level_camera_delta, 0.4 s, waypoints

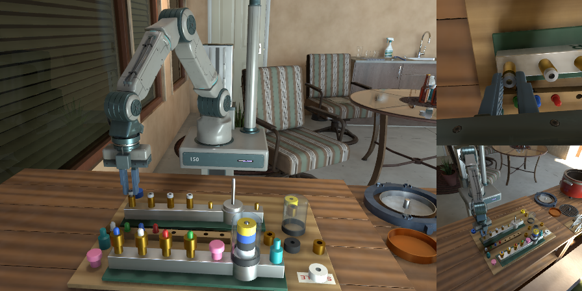R -229 405 763, 0 100 -1, 100 0 -4, 15. Base. Camera 1308, 0 34 94, 100 0 0

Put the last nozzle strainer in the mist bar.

R500507500500500500497 B500500500
